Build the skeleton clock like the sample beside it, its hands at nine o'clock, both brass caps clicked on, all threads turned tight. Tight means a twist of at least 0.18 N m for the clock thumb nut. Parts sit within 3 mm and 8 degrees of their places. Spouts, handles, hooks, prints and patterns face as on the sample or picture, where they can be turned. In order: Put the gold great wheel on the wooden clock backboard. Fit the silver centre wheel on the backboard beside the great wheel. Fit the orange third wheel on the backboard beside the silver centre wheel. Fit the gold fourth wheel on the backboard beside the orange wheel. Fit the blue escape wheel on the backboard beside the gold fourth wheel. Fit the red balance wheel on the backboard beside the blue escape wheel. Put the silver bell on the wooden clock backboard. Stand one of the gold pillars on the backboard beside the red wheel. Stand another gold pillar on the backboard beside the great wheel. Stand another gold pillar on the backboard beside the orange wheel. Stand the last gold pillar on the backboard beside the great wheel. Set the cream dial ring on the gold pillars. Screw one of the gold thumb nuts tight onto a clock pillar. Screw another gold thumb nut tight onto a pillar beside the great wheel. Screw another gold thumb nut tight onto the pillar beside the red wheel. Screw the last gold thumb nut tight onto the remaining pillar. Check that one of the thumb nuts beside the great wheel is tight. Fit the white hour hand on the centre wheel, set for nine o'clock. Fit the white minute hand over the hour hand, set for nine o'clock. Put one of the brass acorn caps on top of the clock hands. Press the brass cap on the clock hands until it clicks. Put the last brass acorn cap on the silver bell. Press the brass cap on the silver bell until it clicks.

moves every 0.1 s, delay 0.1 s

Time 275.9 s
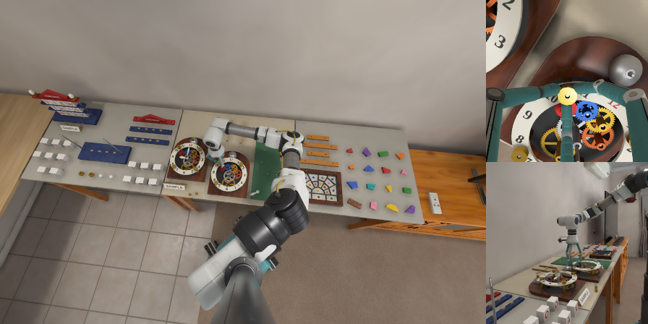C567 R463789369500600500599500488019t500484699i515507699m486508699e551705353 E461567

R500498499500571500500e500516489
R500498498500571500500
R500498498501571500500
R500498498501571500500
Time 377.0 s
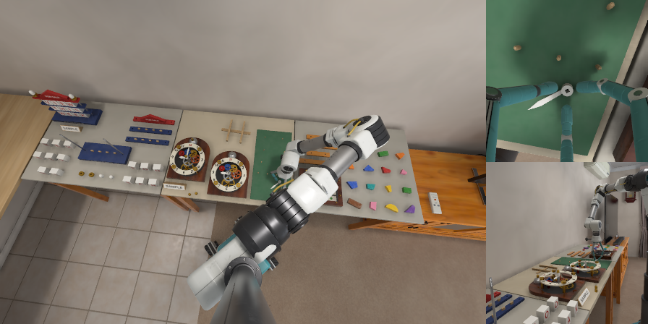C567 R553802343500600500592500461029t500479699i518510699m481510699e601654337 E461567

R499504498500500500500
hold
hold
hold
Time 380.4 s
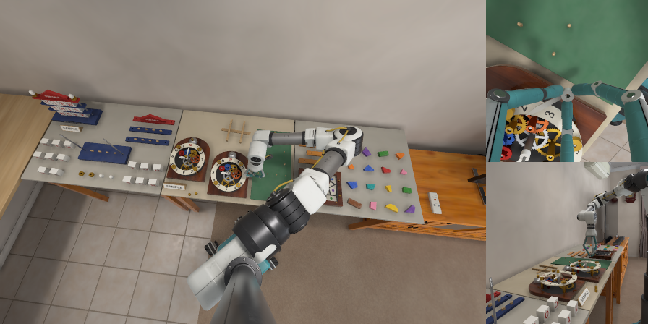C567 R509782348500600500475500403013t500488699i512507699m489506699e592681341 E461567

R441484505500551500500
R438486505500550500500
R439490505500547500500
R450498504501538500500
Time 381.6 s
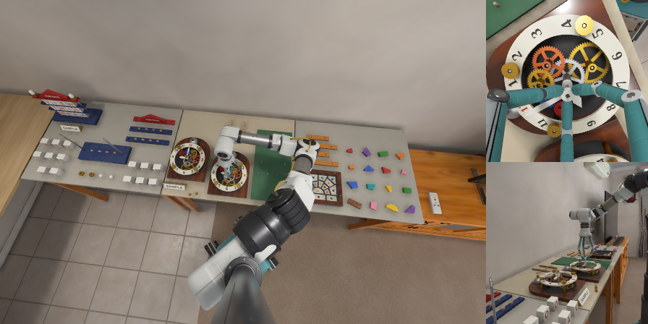C567 R478779351500600500408500460013t500488699i512507699m489506699e566707346 E461567

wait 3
R501498499
hold
hold
R500499498
hold
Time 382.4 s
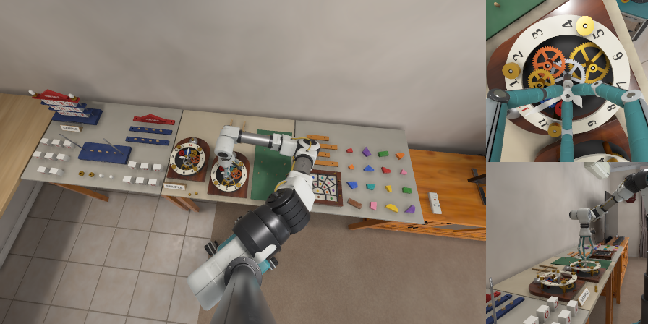C567 R478779351500600500409500460013t500488699i512507699m489506699e567707346 E461567

hold
R499501498500500499500
R499503498500499498500
R499505499
R499505499
R500505499500500500500
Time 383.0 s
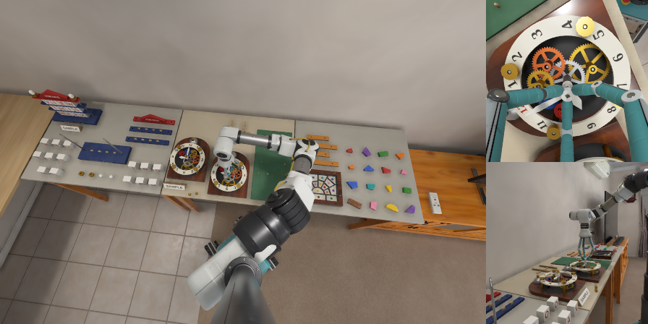C567 R478780351501600500409501459013t500488699i512507699m489506699e565708346 E461567

R500505498
hold
R500503498
hold
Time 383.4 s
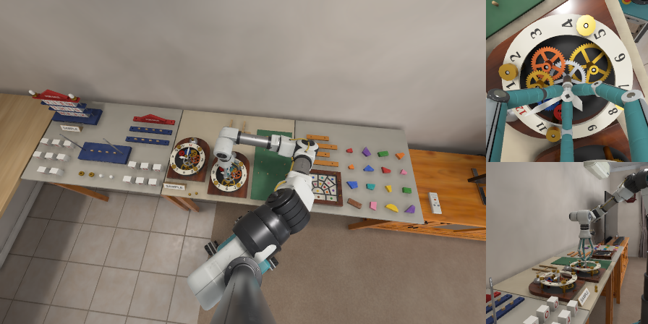C567 R477782351501600500409501459012t500488699i512507699m489506699e565708346 E461567

hold
hold
R500503498t500511497i485491494m515492494
R500506498t500517494i477486490m523487490
R500509498t500518493i476486489m524486489
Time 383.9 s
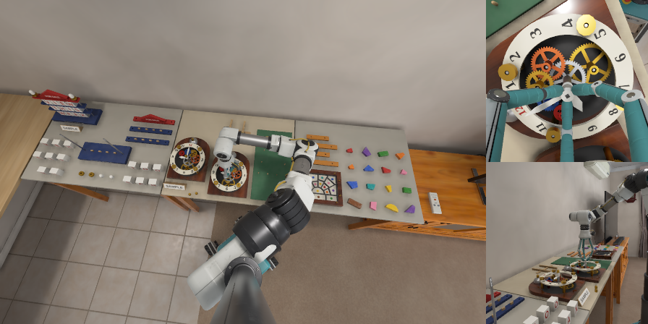C567 R477782352501600500409501459012t500488699i511506699m490506699e565708346 E461567

R500511498
R500511498
R500509498i476486489
R500506498
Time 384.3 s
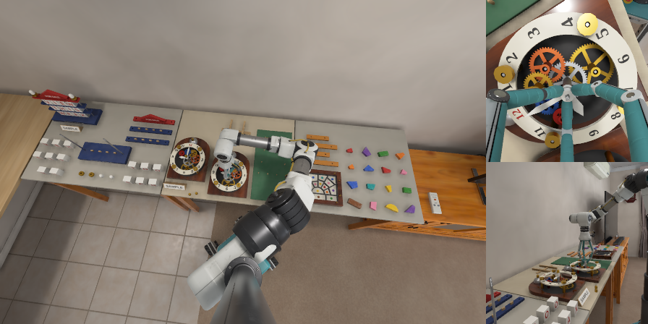C567 R477786351501600500409501459011t500489699i511506699m490506699e565710345 E461567

hold
hold
R500500499t500509497i488493495m512493495
R500496498t500501500i500500501m500500501
R499486498500498500500t500499500i501500500m499500500
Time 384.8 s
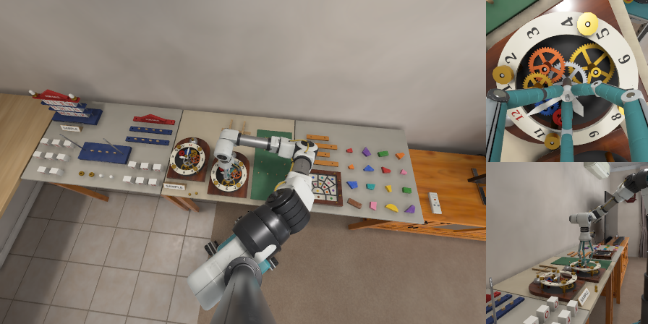C567 R478786351501600500409501459012t500488699i512506699m489506699e565710345 E461567

R495476496500494500500t500498500i501501500m499501500
R481475489500485500500t500498499i501501499m499501499
R466482480500475500500t500494500i505503500m495503500
R453496475500467500500t500494500m494503500
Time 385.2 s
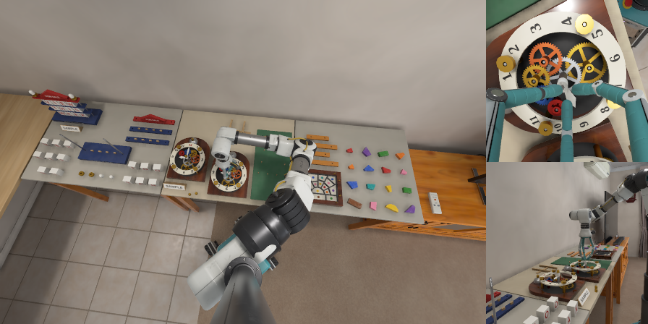C567 R473779349501600500414501449016t500486698i513507699m488507699e563709346 E461567

R448506473500462500500t500495501i504502501
R448514472500459500500
R449518471500458501500i501501500
R449520472500458501500
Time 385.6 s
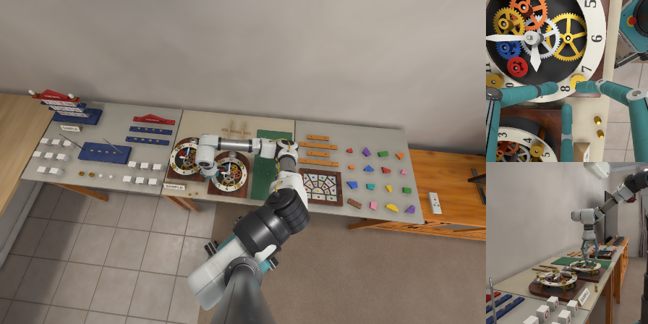C567 R456782340501600500447501415027t500480699i517510700m483510699e546714348 E461567

R450521473500459501500
R451522473500461501500
R454523474500464501500
R462522479500470501500
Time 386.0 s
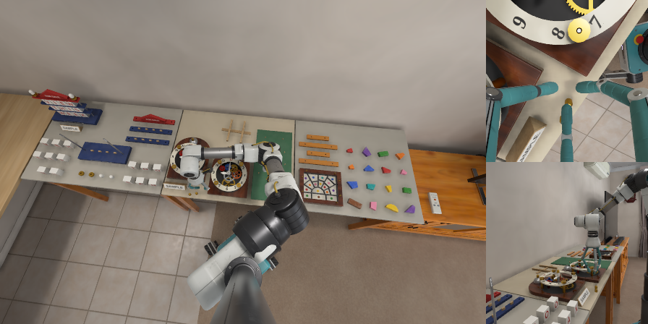C567 R438790331500600500495500400028t500480699i518510699m482510699e528717347 E461567

R472521485500478500500
R485513492500487500500
hold
R499500498
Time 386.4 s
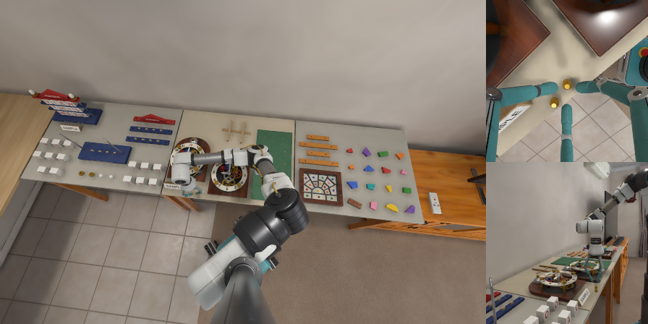C567 R429797326501600500521500402028t500480699i518510699m482510699e516719345 E461567

hold
hold
R501508499
R502516499500500501500
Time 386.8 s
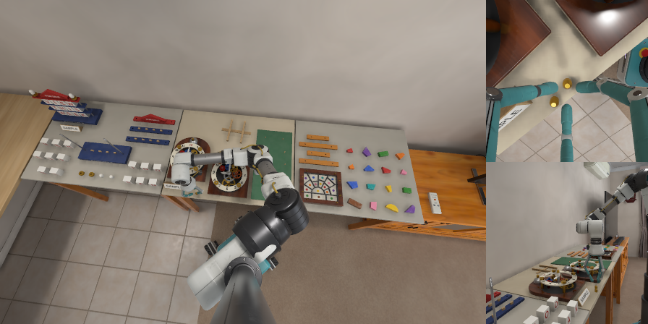C567 R429797326500600500521500402028t500480699i518510699m482510699e516719345 E461567

R502521498
R501520499
R500517499
R500512499
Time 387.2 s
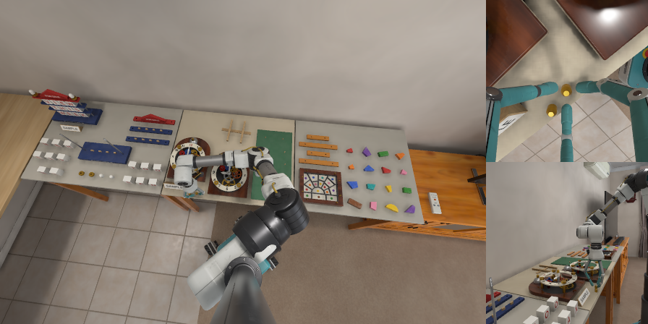C567 R430804326500600500522500402028t500480699i518510699m482510699e517721343 E461567

R500507498
hold
hold
Rt500501500i499500500m501500500
R500499499t500505498i494496498m506497498
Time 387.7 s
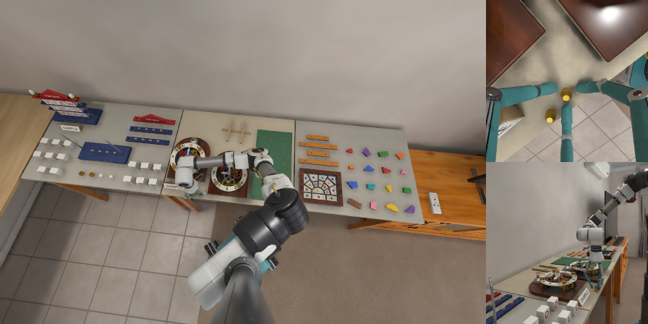C567 R430807326500600500521500402028t500480699i518510699m482510699e517722342 E461567

Rt500509497i489493496m511494496
Ri491495497m509495497
Rt500504499i495498499m505497499
Rt500501501i499500501m501499501
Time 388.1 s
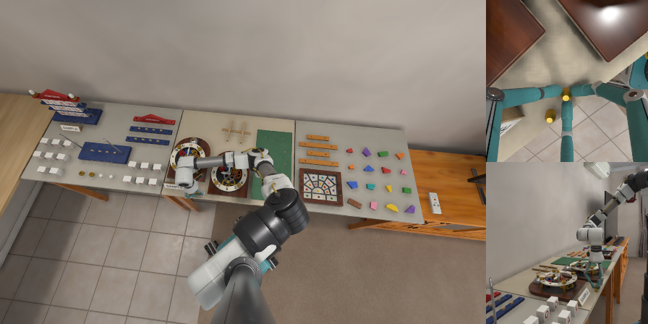C567 R430807326500600500521500402013t500486697i511506697m489506697e517722342 E461567

hold
Rt500502500i498498500m502499500
Rt500504499i496498499m504498499
hold
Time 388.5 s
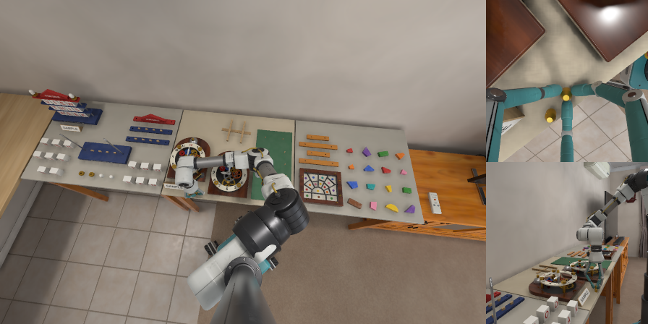C567 R430807326500600500521500402013t500486698i511506698m489507698e517722342 E461567

hold
Ri497497499
hold
hold
Ri496498499m503497499
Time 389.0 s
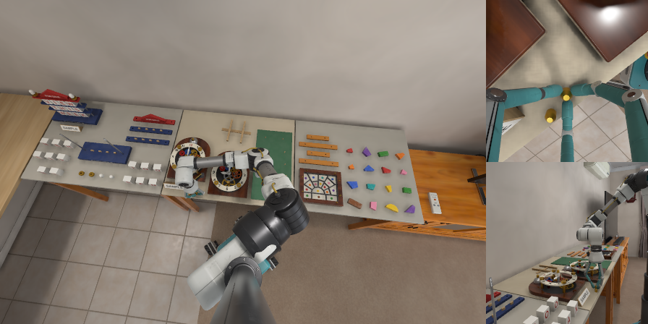C567 R430807326500600500521500402013t500487698i511506698m490507698e517722342 E461567

hold
hold
R500490499t500504499i495497498m505497498
R502481500
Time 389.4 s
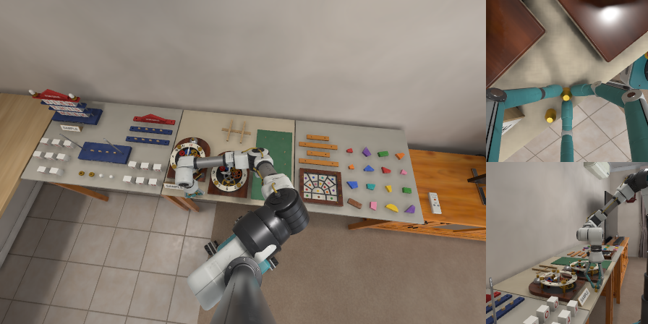C567 R430806326500600500521500402013t500487698i510506698m489506698e517722342 E461567

R510468504501501500500
R521460509
R533457516
R543459521
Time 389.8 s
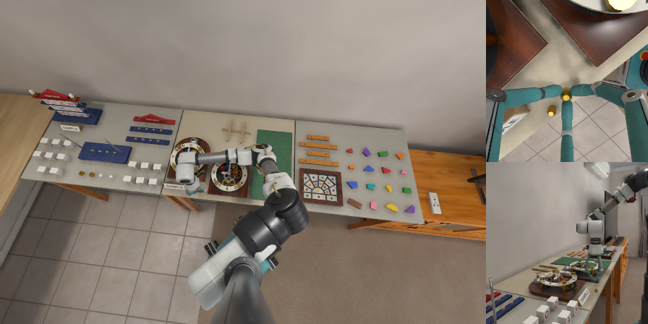C567 R436794329499600501521501402012t500487698i510506698m489506698e524717348 E461567

R550464525
R554468526
R554471527
R555473526
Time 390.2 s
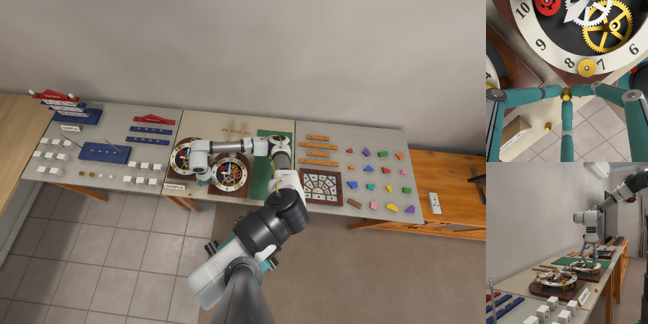C567 R455782339499600501521501402012t500487698i510506698m489506698e543708353 E461567

R555477527
R554482526
R543494521
R530505514
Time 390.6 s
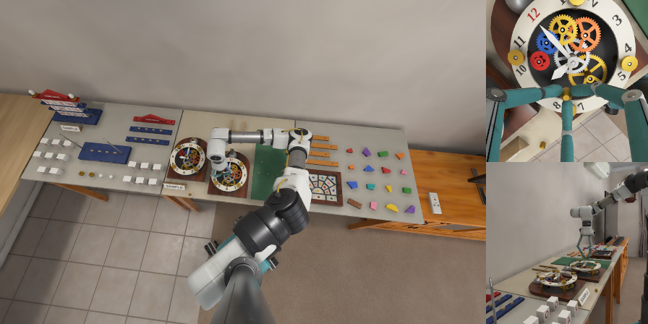C567 R473776349499600501521501402012t500487698i510506698m489506698e562698354 E461567

R516509507
R508506504
hold
hold
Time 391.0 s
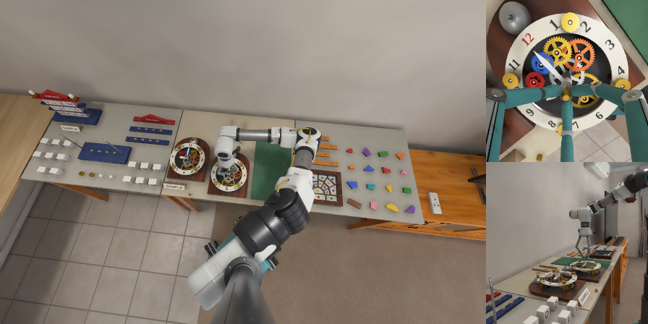C567 R477778351500600500521500402012t500487698i510506698m489506698e566696352 E461567

hold
R499501499500500496500
R498503499499500492500
R498504499499500492500
R499504499
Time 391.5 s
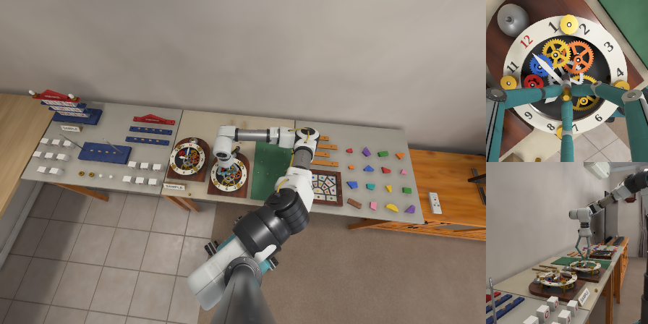C567 R477779351505600500521498402012t500487698i510506698m489506698e561698354 E461567

R500504498
R501504498
R500505498
R500505499
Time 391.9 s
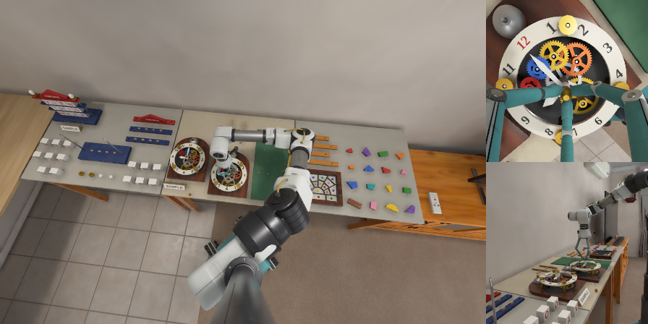C567 R478781351508600499521498402012t500487698i510506698m490506698e560699354 E461567

hold
hold
hold
R500498499t500503499i496498499m504498499
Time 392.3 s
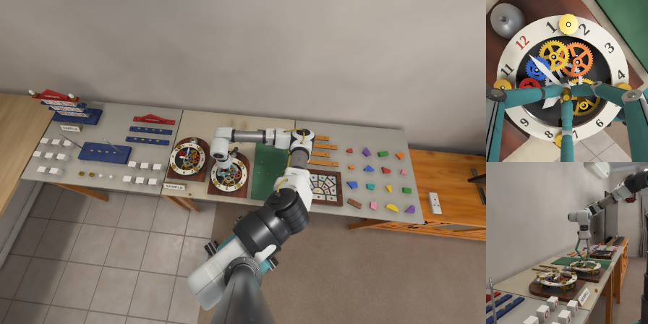C567 R478782351508600499521498402012t500486698i510506698m490506698e561700353 E461567

R500497499500500501500t500501500i499499500m501499500
R500493499501500502500t500499500i501500500m499500500
R501489498501500504500
R501487499501500505500
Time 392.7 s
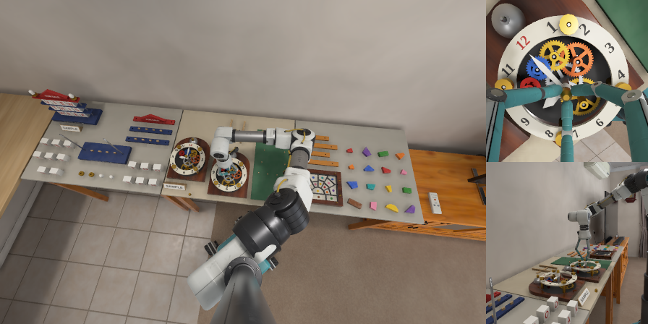C567 R478781351506600500521499402015t500485699i511506698m488507698e562699353 E461567

R501488499500500506500m501500500
R500491499t500501500
hold
hold
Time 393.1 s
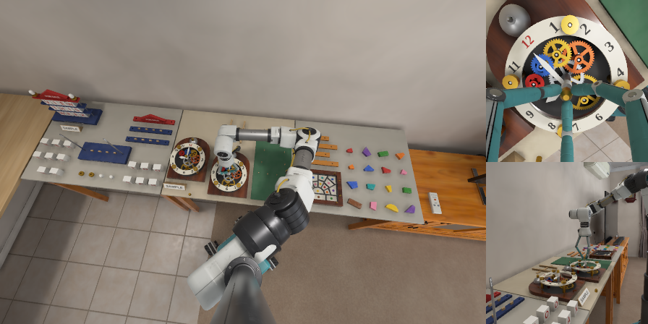C567 R478778351500600500521500402015t500485698i512506698m489507698e566696353 E461567

hold
Rt500501501i500500501m499500501
Rt500498501i498499501m501499501
R499499498
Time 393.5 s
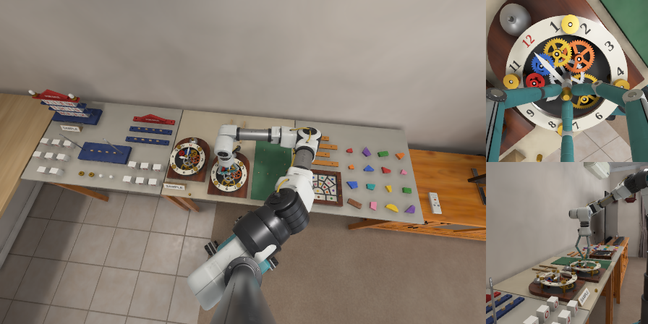C567 R478778351500600500521500402015t500485699i512506699m488507699e566696353 E461567

Ri496498500m503498500
Ri496498500m504498500
Ri500501500m504498500
Rt500514495i484491493m515491493
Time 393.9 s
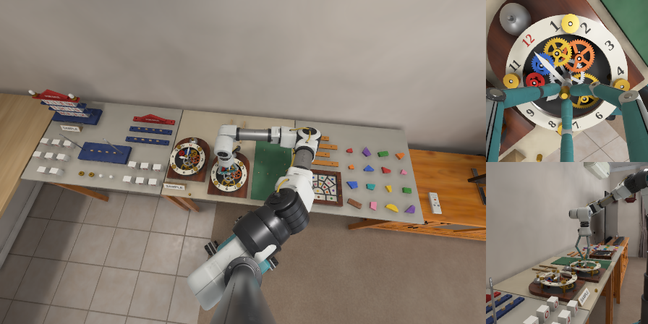C567 R477778351500600500521500402014t500483700i510505700m490506700e566696353 E461567

Rt500528488i468482482m531482482
Rt500538482i455474471m542475472
Ri457473472m540475474
Rt500535484
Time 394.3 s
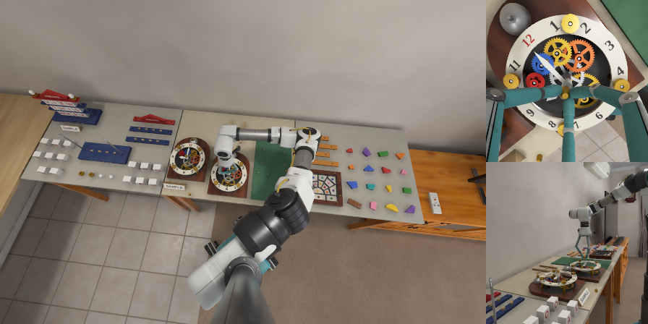C567 R477778351500600500521500402008t500486698i506506698m495507698e566696353 E461567

Ri460472472m537472475
hold
hold
Ri460471473m536471475
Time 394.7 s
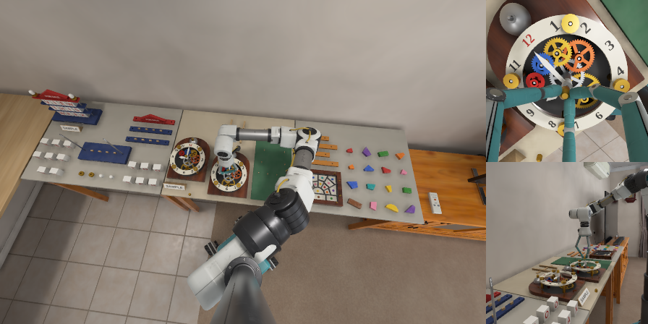C567 R477778351500600500521500402008t500486698i506506698m495507698e566696353 E461567

R500501499
R500504499
R500505498
R500505498
R500505499i461471473m535471475
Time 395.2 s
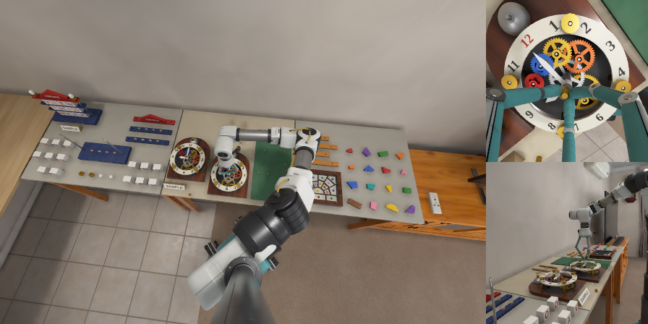C567 R478779351500600500521500402008t500486698i506506698m495506698e566697352 E461567

R499506499
R499506499
R500507499m534471476
R500509499
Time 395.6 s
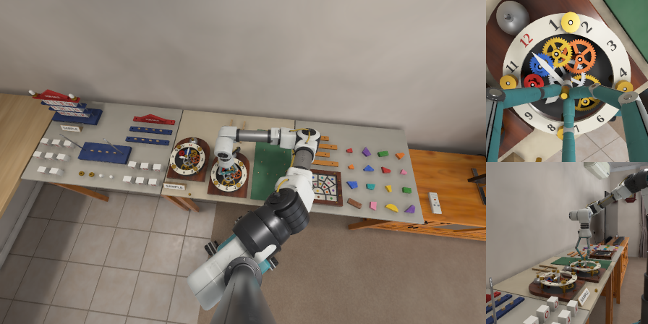C567 R477781352500600500521500402007t500485698i506505697m495505697e565698353 E461567

R500511499i463472475m533471478
Rt500537483i461475474m537476476
Ri463475476m535475477
hold
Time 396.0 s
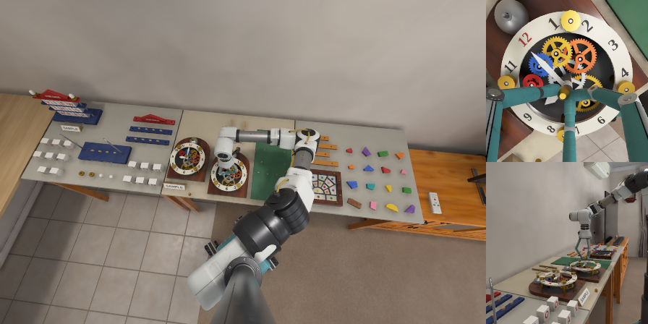C567 R477782352500600500521500402006t500485698i503506696m499506695e565698353 E461567

hold
R501500499
R501494499
R501489499
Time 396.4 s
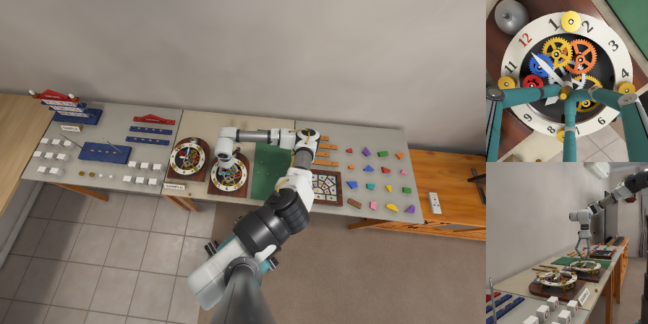C567 R478782352500600500521500402006t500485698i502506696m499506695e566698353 E461567

R500484498t500533486i467475478m531477480
R500482498t500526491i476480486m522482488
R499483498
hold
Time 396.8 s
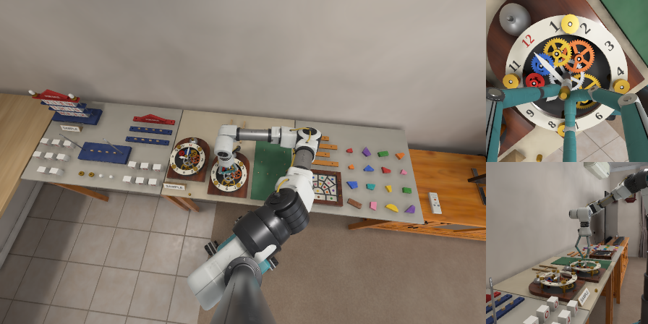C567 R478777351500600500521500402006t500485698i502506697m499506696e566696353 E461567

R500494498t500527490i475480485
hold
hold
hold
R499501498502500500500
